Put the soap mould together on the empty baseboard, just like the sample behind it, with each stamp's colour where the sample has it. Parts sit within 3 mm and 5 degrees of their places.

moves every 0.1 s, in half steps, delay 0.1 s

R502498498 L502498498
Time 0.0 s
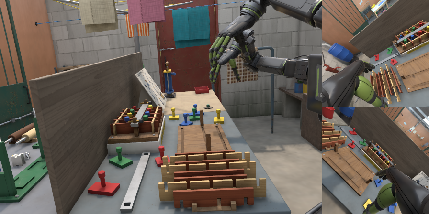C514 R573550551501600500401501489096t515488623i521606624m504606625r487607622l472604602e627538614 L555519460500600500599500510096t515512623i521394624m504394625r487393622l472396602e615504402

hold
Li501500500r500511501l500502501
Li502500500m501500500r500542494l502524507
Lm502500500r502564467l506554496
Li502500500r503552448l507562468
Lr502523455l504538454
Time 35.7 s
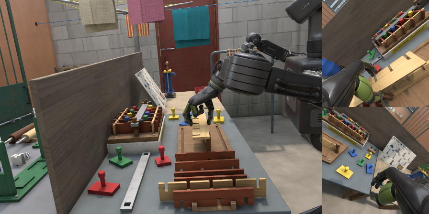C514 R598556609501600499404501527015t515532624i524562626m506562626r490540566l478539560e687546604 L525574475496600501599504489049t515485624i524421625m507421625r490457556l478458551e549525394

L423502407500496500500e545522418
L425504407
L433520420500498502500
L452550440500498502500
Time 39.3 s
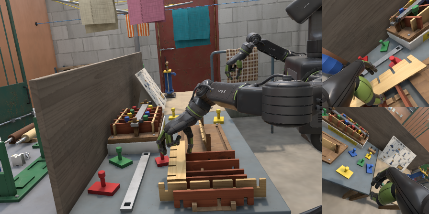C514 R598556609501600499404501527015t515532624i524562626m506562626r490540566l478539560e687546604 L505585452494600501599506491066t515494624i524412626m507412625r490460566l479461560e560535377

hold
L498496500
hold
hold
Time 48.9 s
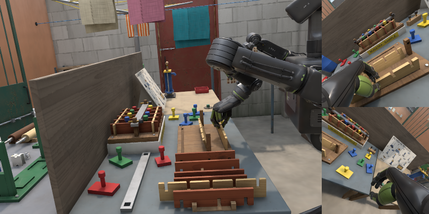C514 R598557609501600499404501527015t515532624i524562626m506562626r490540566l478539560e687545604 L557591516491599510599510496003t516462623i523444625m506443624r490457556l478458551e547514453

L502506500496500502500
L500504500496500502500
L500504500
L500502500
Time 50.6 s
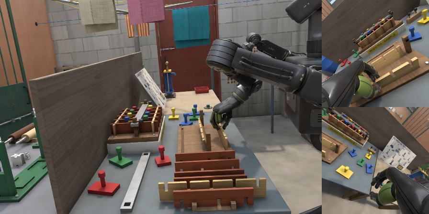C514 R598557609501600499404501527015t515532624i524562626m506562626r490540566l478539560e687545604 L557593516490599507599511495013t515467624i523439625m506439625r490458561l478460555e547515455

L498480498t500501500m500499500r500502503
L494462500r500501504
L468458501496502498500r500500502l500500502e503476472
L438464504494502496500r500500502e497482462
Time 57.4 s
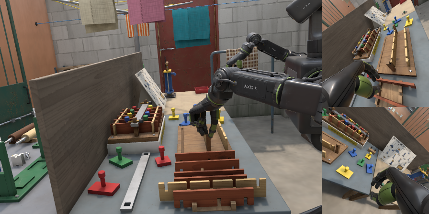C514 R599556609501600499404501527015t515532624i524562626m506562626r490540566l478539560e687545604 L531575448498600507545507411014t515468624i524438625m507439625r490459566l479461560e584539359

L484502381500550500500
L484506383498550500500
L484518391498548500500
L485534405498542500500
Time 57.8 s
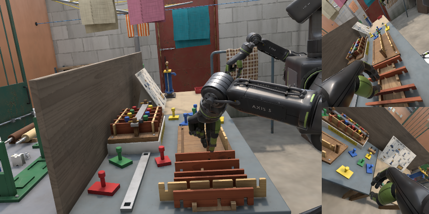C514 R599556609501600499404501527015t515532624i524562626m506562626r490540566l478539560e687545604 L528576422499600509510509401014t515468624i524438625m507439625r490459566l479461560e590543356

L491544430498532500500
L495546462498518500500
L497536486496508498500
L498516496
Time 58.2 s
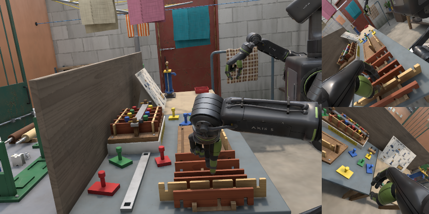C514 R598556609501600499404501527015t515532624i524562626m506562626r490540566l478539560e687545604 L526585409500600509492509401014t515468624i524438625m507439625r490459566l479461560e589544356

hold
hold
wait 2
L498500502
L496500504
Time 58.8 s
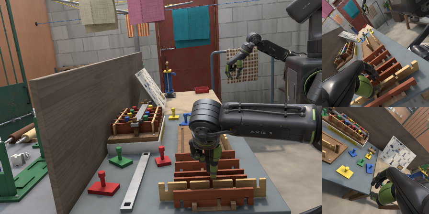C514 R599556609501600499404501527015t515532624i524562626m506562626r490540566l478539560e687545604 L526586409501600508491508401014t515468624i524438625m507439625r490459566l479461560e589544357

hold
hold
hold
L502514500500500502500
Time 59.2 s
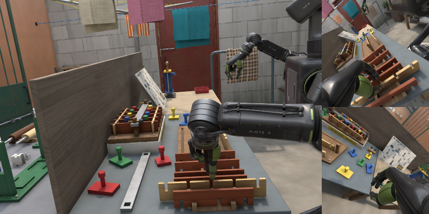C514 R599556609501600499404501527015t515532624i524562626m506562626r490540566l478539560e687545604 L526587410501600507491508401014t515468624i524438625m507439625r490459566l479461560e588543357

L504528500
L504532498
L502528500
L500516500
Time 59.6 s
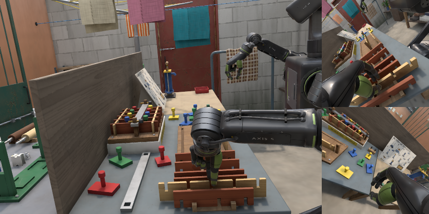C514 R599556609501600499404501527015t515532624i524562626m506562626r490540566l478539560e687545604 L526593409500600507491507401014t515468624i524438625m507439625r490459566l479461560e589544356

hold
L498500500
hold
Lt500495500i500504500m500505500
hold
Lt500495500i500504500m500505500
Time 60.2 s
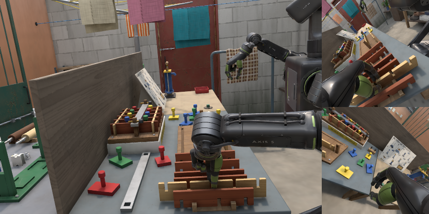C514 R599556609501600499404501527015t515532624i524562626m506562626r490540566l478539560e687545604 L526594409500600507491507401010t515466625i524440625m507441625r490459566l479461560e589544356

Lt500495500i500505500m499505500
Lt500500499m499500500
Lt500498499i500501500m500502499
Lt501492497i499501499m500503498r500500499l500500499
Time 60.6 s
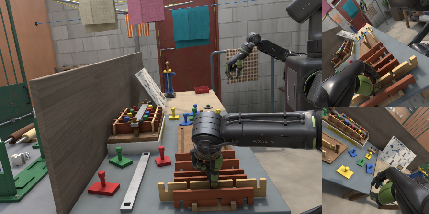C514 R599556609501600499404501527015t515532624i524562626m506562626r490540566l478539560e687545604 L526594409500600507491507401006t515464625i524444626m506444626r490459566l479461560e589544356

Lt501486496i499503498m500506497r500500497l500500497
Lt502483495i499506498m499507497
Lt501485495i499507497r500500497
L500494502r500500497l501499498
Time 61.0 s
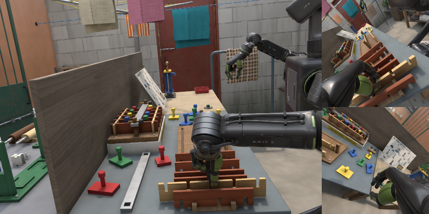C514 R599556609501600499404501527015t515532624i524562626m506562626r490540566l478539560e687545604 L526594409500600507491507401003t515461624i524443625m506444625r490459563l479461557e589544356

L500472502m500508496l501499498
L498446502502498500500t502487495r500500497l501499498
L498418506502496500500l500500498
L497396516500492500500r500499497l500500498
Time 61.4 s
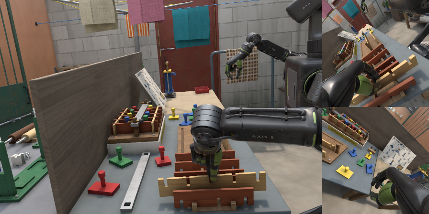C514 R598556609501600499404501527015t515532624i524562626m506562626r490540566l478539560e687545604 L526586410500600508492508401003t515462624i524443625m507444625r490459560l479460555e589544356

L494394546498482500500
L489408576500470500500r500499498l500499498
L488438604500460500500
L486468620500452500500
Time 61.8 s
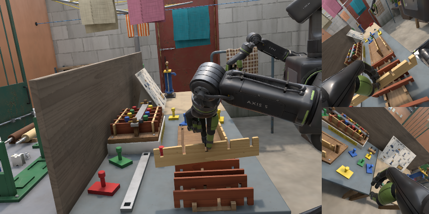C514 R599556609501600499404501527015t515532624i524562626m506562626r490540566l478539560e687545604 L525565421498600508509508401003t515462624i524443625m507445625r490459557l479459552e585540358

L485488628500448500500r499499499l500499499e461466523
L485496630502446500500
L485498632502446500500
L487502630502446500500
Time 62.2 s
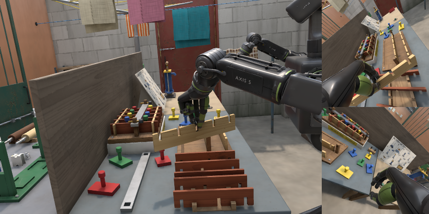C514 R598556609501600499404501527015t515532624i524562626m506562626r490540566l478539560e687545604 L522562449496600506545507411003t515462624i524443625m507445625r490458556l478458551e573531366

L487502630502446500500
L485500630502446502500e420426607
L483500629500446502500e423424629
L483498629500446502500e433430650
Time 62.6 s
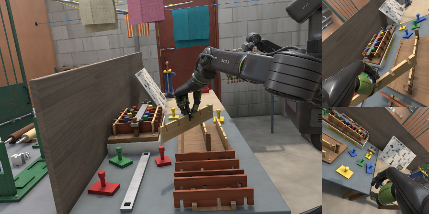C514 R598556609501600499404501527015t515532624i524562626m506562626r490540566l478539560e687545604 L519562477494600505576507436003t515462624i524443625m507445625r489458556l478458551e556516388

L485502630502446500500e446444662
L485508626502448502500e462458669
L486528614500452502500e472482665
L488548600500458500500e483506649
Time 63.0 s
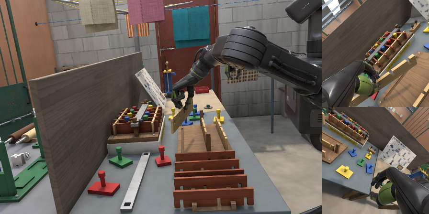C514 R598557610501600499404501527015t515532624i524562626m506562626r490540566l478539560e687545604 L517564506493600503595508470003t515462624i524443625m507445625r489458556l478458551e547507424

L491572572500468500500e486528616
L494586544500480502500e487540582
L495576520502490502500e488536546
L498556506
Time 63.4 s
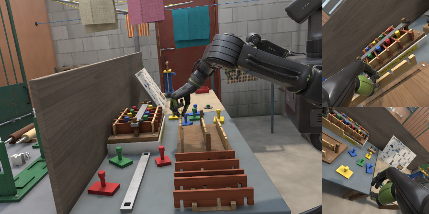C514 R598557610501600499404501527015t515532624i524562626m506562626r490540566l478539560e687545604 L515580520493600501599507490003t515462624i524443625m507445625r489458556l478458551e544514442

L500526498
L502508498500500500500
hold
hold
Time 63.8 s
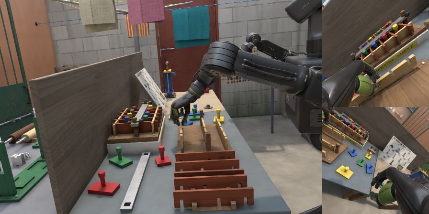C514 R598557609501600499404501527015t515532624i524562626m506562626r490540566l478539560e687545604 L515585520493600502599507491003t515462624i524443625m507445625r489458556l478458551e544516443

hold
hold
L500496496
L502496494
hold
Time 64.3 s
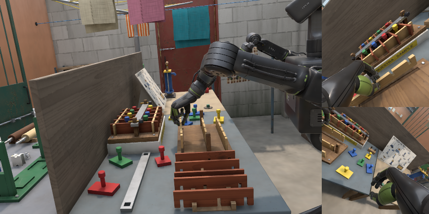C514 R598557609501600499404501527015t515532624i524562626m506562626r490540566l478539560e687545604 L515585520493600502599507491003t515462624i524443625m507445625r489458556l478458551e544516443

hold
hold
L502508500502502498500
L504516502502504496500
L502518500502504496500
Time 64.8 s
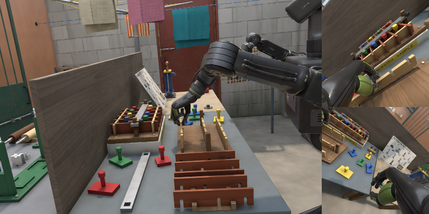C514 R598557609501600499404501527015t515532624i524562626m506562626r490540566l478539560e687545604 L515587520494600503599506490003t515462624i524443625m507445625r489458556l478458551e543517442

L500512498
L500508496
L500506494
L500504494498500500500
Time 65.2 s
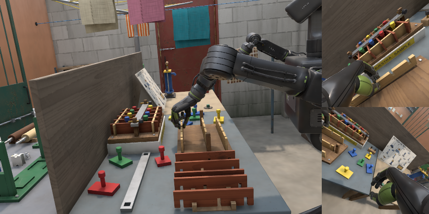C514 R598557609501600499404501527015t515532624i524562626m506562626r490540566l478539560e687545604 L515589520495600503599505489003t515462624i524443625m507445625r489458556l478458551e542519442

L500502494
L500504496498500500500
L500506498498500500500
L500506500496500500500
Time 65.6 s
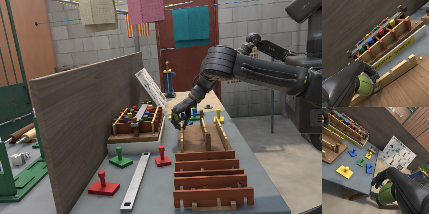C514 R598557609501600499404501527015t515532624i524562626m506562626r490540566l478539560e687545604 L515591520495600502599505488003t515462624i524443625m507445625r489458556l478458551e542520442

L500504500
L500502500498500500500
L500500498
L502500498
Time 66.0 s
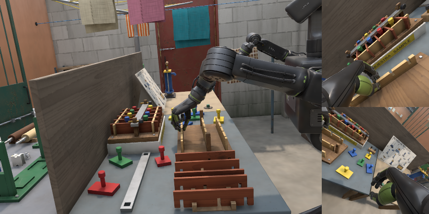C514 R598557609501600499404501527015t515532624i524562626m506562626r490540566l478539560e687545604 L515592520495600500599505488003t515462624i524443625m507445625r489458556l478458551e542520444

hold
hold
Lt502490497i499505498m499505498
Lt501497499i500502499m500502499
Lt500501500i500499500m500499500
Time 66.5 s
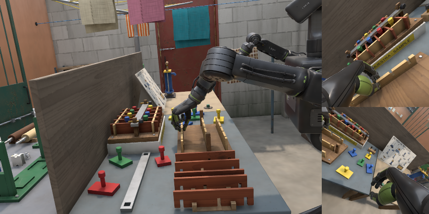C514 R598557609501600499404501527015t515532624i524562626m506562626r490540566l478539560e687545604 L516592520495600500599505488003t515462624i524443625m507445625r489458556l478458551e542520444

Lt500503500i500497500m500497500
Lt500504500i500495500m500495500
hold
Li500499500m500497500
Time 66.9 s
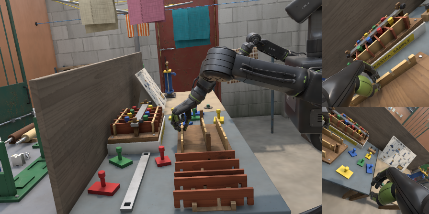C514 R598557609501600499404501527015t515532624i524562626m506562626r490540566l478539560e687545604 L516592520495600500599505488010t515466624i524440625m507441625r489458556l478458551e542520444

Lt500502500r500500502l501502502
Li500500501m499499500r500502506l500501503
Lr500500505l501502505
Lr500501503l500501503
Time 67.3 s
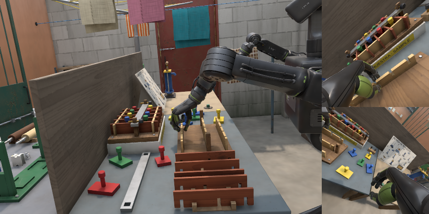C514 R598557609501600499404501527015t515532624i524562626m506562626r490540566l478539560e687545604 L516592520495600500599505488014t515468624i524438626m507439625r490459561l478459554e542520444

Li499500500r500500502
L500494498r500500502l500500502
L500476496r500500502
L502458488500506500500r500500502
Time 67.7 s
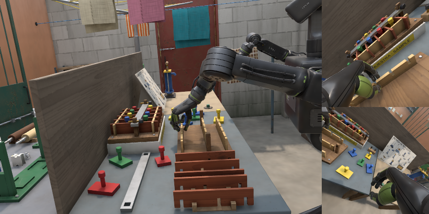C514 R598557609501600499404501527015t515532624i524562626m506562626r490540566l478539560e687545604 L515590520495600500599505488014t515468624i523438626m506439625r490459563l478460557e543519443

L507458462500528500500r500500502l500500502e504470438
L512468432500550500500e504476392
L517482413500562500500r500501501l501500501e507494362
L519494409500566500500r500501501l501501501e515510356
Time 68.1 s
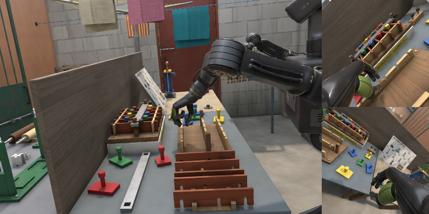C514 R598557609501600499404501527015t515532624i524562626m506562626r490540566l478539560e687545604 L518583508495600501590505458014t515468624i523438626m506438625r490459565l478460559e544515422

L519500409500568498500e527520359
L517500409500568498500e539524369
L517500415500564498500
L515500420500558498500
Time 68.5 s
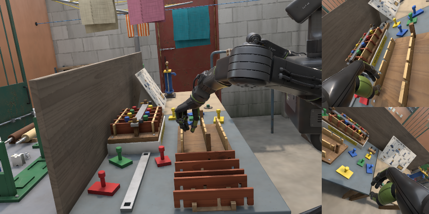C514 R598557609501600499404501527015t515532624i524562626m506562626r490540566l478539560e687545604 L522583488496600503559505420014t515468624i523438626m506438625r490460566l479461560e551520394

L513500424500556498500
L513500424500556498500e537558427
L513502424500556498500e532570439
L513508422500556498500e530562453
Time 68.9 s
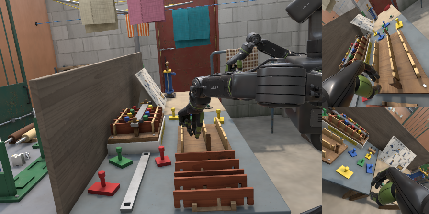C514 R599557609501600499404501527015t515532624i524562626m506562626r490540566l478539560e687545604 L525583472497600505522505402014t515468624i523438626m506438625r490460566l479461560e560531377

L513514428500554496500
L510522450500538496500
L505526472500522498500
L502516488498510498500
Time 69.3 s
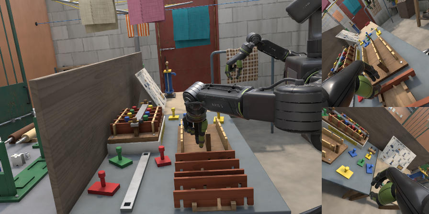C514 R598556609501600499404501527015t515532624i524562626m506562626r490540566l478539560e687545604 L527588461499600506493506400014t515468624i523438626m506438625r490460566l479461560e564538372

L500504496
hold
L500498500500500500500
L500504500
L498520500
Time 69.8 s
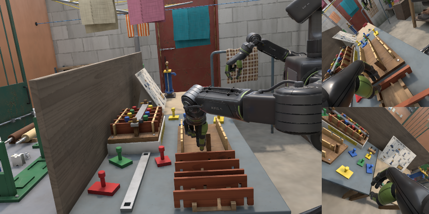C514 R598556609501600499404501527015t515532624i524562626m506562626r490540566l478539560e687545604 L527589461499600505491505401014t515468624i523438626m506438625r490460566l479461560e563539372

L498532500502500498500
L498534500
L498528498500500500500
L500514498
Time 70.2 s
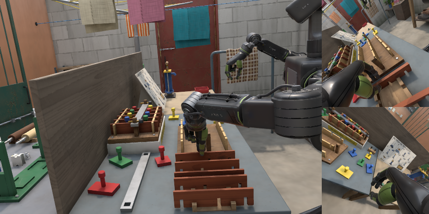C514 R598556609501600499404501527015t515532624i524562626m506562626r490540566l478539560e687545604 L527595461500600506491506401014t515468624i523438626m506438625r490460566l479461560e563541373

hold
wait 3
L498500500
hold
hold
